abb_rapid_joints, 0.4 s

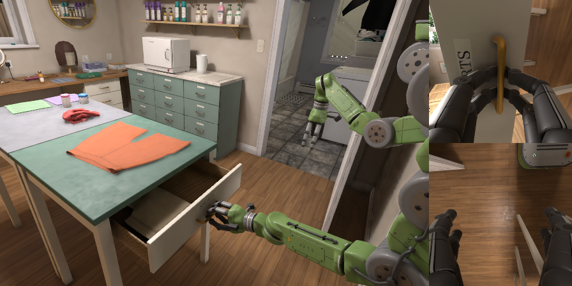R joints 36 -39 86 67 118 150 -8, 355 -394 209, 0 0 -100, 0 100 0, 126, tips 18 -74 147, 18 74 147, -18 74 147, -18 -74 147. L joints -19 -13 1 82 82 21 -86, 548 122 40, 95 0 -31, -31 0 -95, 0, tips 18 6 145, 18 -4 144, -18 -3 144, -18 3 145. Torso joints 713. Base. Camera 193 666 653, 49 -75 -45, -82 -57 5
T_ROB_R: MoveAbsJ [35.8,-39.0,85.7,67.0,117.9,150.4,-7.9], vmax, fine, tool0;
T_ROB_R: g_MoveTo 126.1;
T_ROB_R: Set_thumb [18.4,-73.8,146.7];
T_ROB_R: Set_index [18.4,73.6,146.7];
T_ROB_R: Set_middle [-18.4,73.6,146.7];
T_ROB_R: Set_ring [-18.4,-73.6,146.7];
T_ROB_L: MoveAbsJ [-18.6,-12.9,1.2,82.0,82.0,20.8,-86.2], vmax, fine, tool0;
T_ROB_L: g_MoveTo 0.0;
T_ROB_L: Set_thumb [18.4,5.5,145.5];
T_ROB_L: Set_index [18.4,-3.5,144.3];
T_ROB_L: Set_middle [-18.4,-2.7,144.2];
T_ROB_L: Set_ring [-18.4,2.8,144.6];
Set_torso [713.2];
Set_base [0.0,0.0,0.0];

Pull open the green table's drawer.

T_ROB_R: MoveAbsJ [36.0,-39.3,85.8,67.2,118.0,150.4,-8.0], vmax, fine, tool0;
T_ROB_L: MoveAbsJ [-20.2,-15.6,1.4,84.3,81.5,22.7,-86.1], vmax, fine, tool0;
T_ROB_L: Set_thumb [18.4,-22.5,126.8];
T_ROB_L: Set_index [18.4,32.0,116.5];
T_ROB_L: Set_middle [-18.4,32.2,116.3];
T_ROB_L: Set_ring [-18.4,-32.9,116.2];
Set_base [0.2,0.0,0.0];
